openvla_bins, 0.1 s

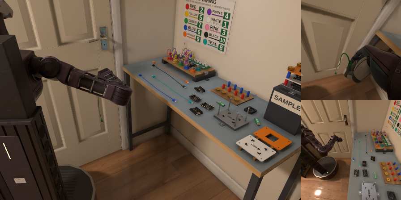R -305 -55 1405, -35 77 53, 13 -53 84, 3, tips 15 28 91, 15 49 91, 6 38 53, -9 36 47, -18 35 43. Base. Camera 1446, 1 -85 -53

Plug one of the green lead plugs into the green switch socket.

128 128 128 128 128 128 0 128 128 128 128 128 128 128 128 128 128 128 128 128 128 128 128 128 128
